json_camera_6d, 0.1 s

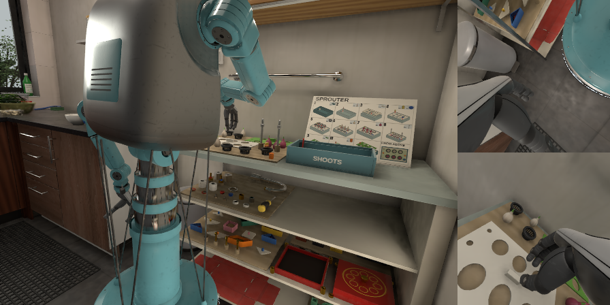R 8 -130 1235, -4 97 23, 51 -18 84, 25, tips 15 27 124, 23 67 125, 6 67 125. L -505 301 1090, -50 86 -12, -50 -40 -77, 96, tips 15 12 123, 21 -106 124, 4 -106 125. Base. Camera 1007, 4 -97 -23
{"right": {"position": [0.008, -0.130, 1.235], "rotation": [-0.858, -0.153, 0.491, 0.512, -0.176, 0.841], "gripper": 0.025, "thumb": [0.015, 0.027, 0.124], "index": [0.023, 0.067, 0.125], "middle": [0.006, 0.067, 0.125]}, "left": {"position": [-0.505, 0.301, 1.090], "rotation": [0.708, 0.327, -0.626, -0.498, -0.398, -0.771], "gripper": 0.096, "thumb": [0.015, 0.012, 0.123], "index": [0.021, -0.106, 0.124], "middle": [0.004, -0.106, 0.125]}, "base": [0.000, 0.000, 0.000]}

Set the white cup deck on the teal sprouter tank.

{"right": {"position": [0.008, -0.121, 1.236], "rotation": [-0.858, -0.153, 0.489, 0.511, -0.175, 0.841], "gripper": 0.025, "thumb": [0.015, 0.026, 0.124], "index": [0.023, 0.067, 0.125], "middle": [0.006, 0.067, 0.125]}, "left": {"position": [-0.505, 0.301, 1.090], "rotation": [0.708, 0.328, -0.626, -0.498, -0.398, -0.771], "gripper": 0.096, "thumb": [0.015, 0.012, 0.123], "index": [0.021, -0.106, 0.124], "middle": [0.004, -0.106, 0.125]}, "base": [0.000, 0.000, 0.000]}
